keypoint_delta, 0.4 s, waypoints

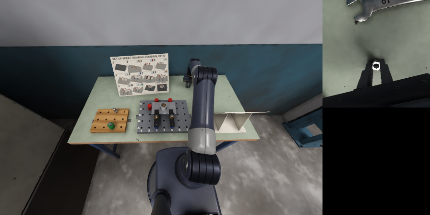R 237 681 696, 0 100 0, 100 0 -6, 18. Base. Head -1 55. Camera 694, 0 82 57, 100 0 0

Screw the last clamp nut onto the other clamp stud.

R496483494518501498482501502 B500500500
